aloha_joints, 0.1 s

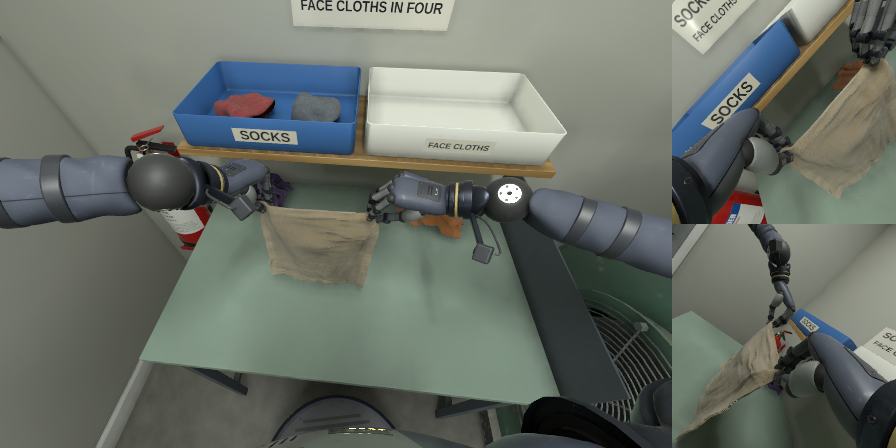R joints 57 70 -74 119 130 -20 -69, 469 -123 1067, 30 50 -81, 23 79 57, 0, tips 18 41 124, 22 56 126, 6 53 126, -12 47 122, -28 49 109. L joints 103 50 -112 124 45 -45 65, 514 98 1079, 17 -11 -98, -84 51 -20, 0, tips 13 -37 124, 22 -50 126, 7 -50 127, -13 -48 122, -27 -49 109. Torso joints 782. Base. Head -6 52. Camera 126 -8 1487, 62 -6 -78, -10 -100 0
[1.793, 0.874, -1.947, 2.171, 0.793, -0.780, 1.140, 0.00, 0.013, -0.037, 0.124, 0.022, -0.050, 0.126, 0.007, -0.050, 0.127, -0.013, -0.048, 0.122, -0.027, -0.049, 0.109, 0.991, 1.216, -1.286, 2.083, 2.275, -0.341, -1.199, 0.00, 0.018, 0.041, 0.124, 0.022, 0.056, 0.126, 0.006, 0.053, 0.126, -0.012, 0.047, 0.122, -0.028, 0.049, 0.109, 0.782, 0.000, 0.000, 0.000, -0.098, 0.900]

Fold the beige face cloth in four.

[1.759, 0.858, -1.946, 2.138, 0.761, -0.762, 1.144, 0.00, 0.020, -0.075, 0.104, 0.019, -0.029, 0.115, 0.005, -0.037, 0.119, -0.013, -0.048, 0.122, -0.027, -0.050, 0.109, 0.970, 1.222, -1.346, 2.122, 2.143, -0.165, -1.203, 0.00, 0.020, 0.074, 0.105, 0.019, 0.033, 0.116, 0.005, 0.041, 0.119, -0.012, 0.048, 0.122, -0.028, 0.050, 0.109, 0.782, 0.000, 0.000, 0.000, -0.101, 0.899]
